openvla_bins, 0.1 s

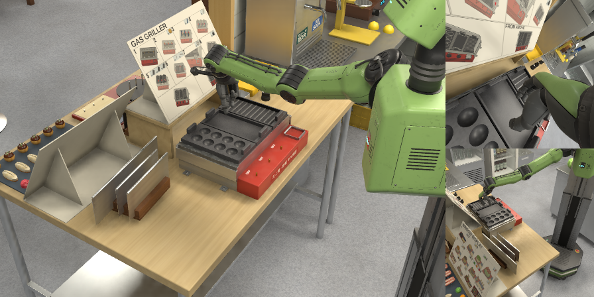R 17 -143 1857, 13 91 39, 22 -41 89, 48, tips 15 14 125, 23 75 126, 6 78 126, -10 40 66. Base. Camera 2008, 0 -80 -60

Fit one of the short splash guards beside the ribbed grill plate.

118 134 118 125 118 119 75 128 130 128 128 124 128 127 124 128 128 128 128 128 128 128
